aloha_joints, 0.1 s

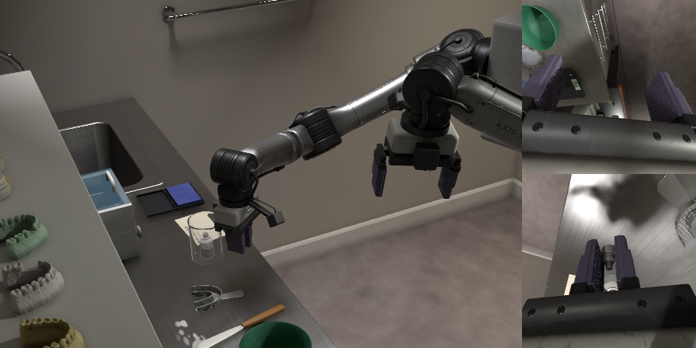R joints 56 35 -43 73 -125 104 -90, 625 -332 69, 0 0 -100, 93 37 0, 16. L joints 95 19 -71 83 95 -104 118, 562 46 334, 2 -14 -99, -79 61 -10, 94. Torso joints 395. Base. Camera 1307 625 855, -54 -70 -47, -77 63 -5
[1.662, 0.336, -1.238, 1.441, 1.659, -1.810, 2.051, 1.00, 0.979, 0.603, -0.753, 1.268, -2.180, 1.808, -1.567, 0.17, 0.395, 0.000, 0.000, 0.000]

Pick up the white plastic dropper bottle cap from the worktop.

[1.661, 0.336, -1.239, 1.442, 1.658, -1.808, 2.051, 1.00, 1.116, 0.670, -0.875, 1.275, -2.040, 1.824, -1.702, 0.00, 0.396, 0.000, 0.000, 0.000]
